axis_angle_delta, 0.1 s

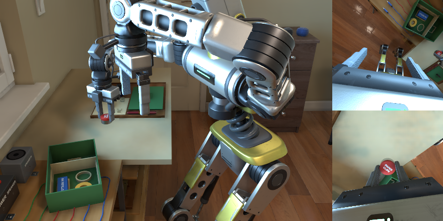R 360 -264 125, 0 -1 -100, -58 82 0, 40. L 382 132 368, 0 0 -100, 0 -100 0, 110. Base. Camera 612 793 698, -38 -80 -46, -90 43 -2

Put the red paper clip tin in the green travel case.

right position: 3.6 4.1 0.0; rotation: 0.52 -0.81 0.28 0.3; gripper: 3.0
left position: 0.0 0.0 0.0; rotation: -0.76 0.64 0.02 0.1
base: 0.0 0.0 0.0
